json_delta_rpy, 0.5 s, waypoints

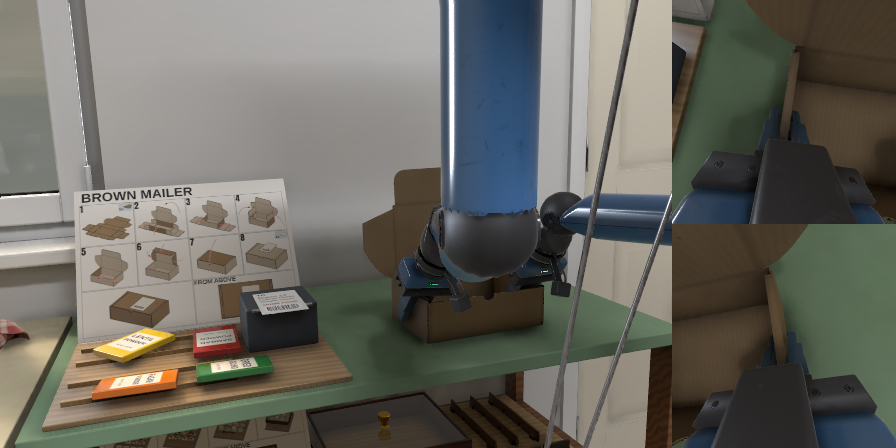R 507 -102 30, 57 2 -82, 4 -100 0, 13. L 499 125 36, 57 10 -81, 3 -99 -11, 16. Base. Camera -428 517 376, 95 -27 -17, -28 -96 -4

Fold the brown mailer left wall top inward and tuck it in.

{"right": {"position": {"x": 0.5, "y": 0.6, "z": -1.3}, "rotation": {"roll": 0.3, "pitch": -0.3, "yaw": 0.2}, "grip": 0.04}, "left": {"position": {"x": 1.3, "y": -1.0, "z": -9.8}, "rotation": {"roll": -3.8, "pitch": 0.0, "yaw": 0.6}, "grip": 0.12}, "base": {"forward": 0.0, "left": -0.2, "turn_left": 0.0}}
